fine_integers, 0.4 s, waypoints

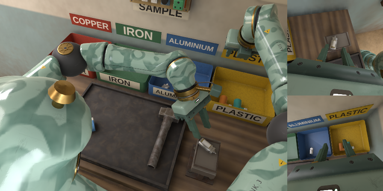R 736 -218 253, 50 7 -86, 16 -99 1, 48. L 466 -196 154, -19 -54 -82, -94 33 0, 40. Base. Camera 86 -189 711, 58 29 -76, 45 -89 0
73591,-21755,25346,-29887,-2520,-8194,4831,46649,-19613,15357,15064,-21239,4789,4045,0,0,0

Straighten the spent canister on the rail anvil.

73579,-21768,25354,-29887,-2519,-8194,4831,46520,-20839,12320,15345,-21069,4871,3852,-1,0,-1
